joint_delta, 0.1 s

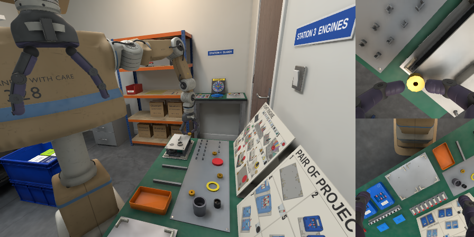R joints 134 -10 -91 85 -84 44 97, 284 10 1228, 0 0 -100, 0 100 0, 126, tips 0 -74 146, 0 74 147. L joints 51 107 -125 101 -17 0 158, 13 608 847, -1 0 -100, -20 -98 0, 26, tips 0 22 130, 0 -21 131. Torso joints 602. Base. Camera 674 -28 1287, -72 60 -34, 66 75 -7

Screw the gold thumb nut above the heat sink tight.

L500501500500500502508501t500500500i500500500 B500500500
